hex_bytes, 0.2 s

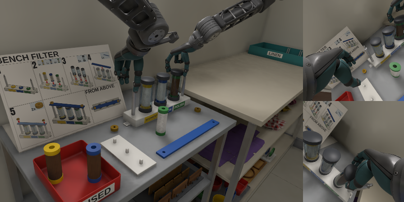R 139 316 968, 0 100 0, -82 0 57, 64, tips 15 7 125, 24 86 125, 6 85 125, -10 41 63. L -44 270 662, 1 100 0, 57 0 -82, 54, tips 15 -12 125, 24 -81 126, 7 -82 125, -10 -41 66. Base. Camera 487, 4 44 90, 100 -9 0

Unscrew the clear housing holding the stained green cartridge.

7FD8057FD7F6809D485847FA80D8008008008008008008008007FB80D800800800800800800709800800800800800800800800800800800800800800800
